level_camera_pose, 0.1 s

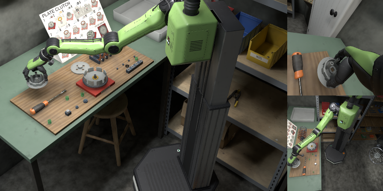R -494 1351 1530, 1 100 0, -100 1 -2, 73, tips 16 2 125, 24 89 125, 5 91 125, -10 43 55. Base. Camera 2317, 3 69 73, 100 -4 0
R377838632501600500400501498073t500500500i500500500m500500500r500500500 B500500500

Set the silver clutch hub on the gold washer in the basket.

R377837632500600500400500498058t501530498i497486499m501484498
